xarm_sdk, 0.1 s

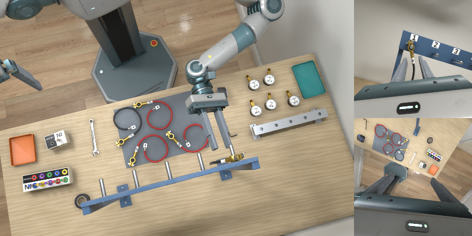R 382 -357 1383, 0 0 -100, 0 -100 0, 128. L 735 61 1198, 96 -25 16, -29 -85 43, 39. Base. Camera 738 -94 2051, -16 9 -98, 50 86 0
right.set_servo_cartesian([381.7, -357.2, 1383.0, -179.9, 0.1, 0.0])
right.set_gripper_position(850)
left.set_servo_cartesian([735.3, 61.0, 1197.7, 69.1, -62.7, 94.3])
left.set_gripper_position(262)
base.move(0.0, 0.0, 0.0)

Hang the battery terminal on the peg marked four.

right.set_servo_cartesian([381.5, -357.0, 1383.1, -179.9, 0.1, 0.0])
left.set_servo_cartesian([759.3, 54.4, 1197.5, 68.5, -63.1, 94.8])
base.move(0.1, 0.1, 0.0)
